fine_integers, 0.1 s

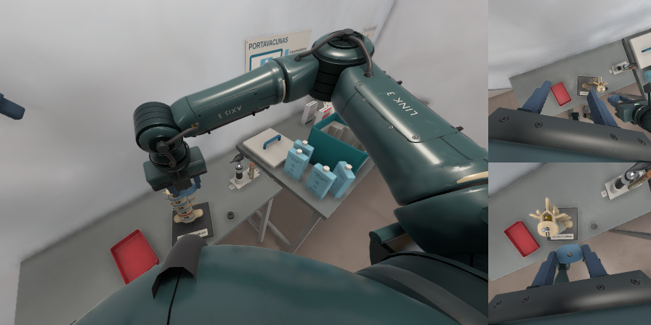R 383 49 299, 19 3 -98, 19 -98 0, 46. L 426 282 528, 43 -7 -90, -16 -99 0, 66. Base. Camera 106 -23 647, 67 -20 -72, -29 -96 0
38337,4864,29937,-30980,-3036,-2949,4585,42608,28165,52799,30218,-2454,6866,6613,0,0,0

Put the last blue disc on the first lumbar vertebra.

39712,7916,30149,-31278,-540,-3000,4094,42634,28151,52779,30212,-2456,6866,6613,-17,-7,3
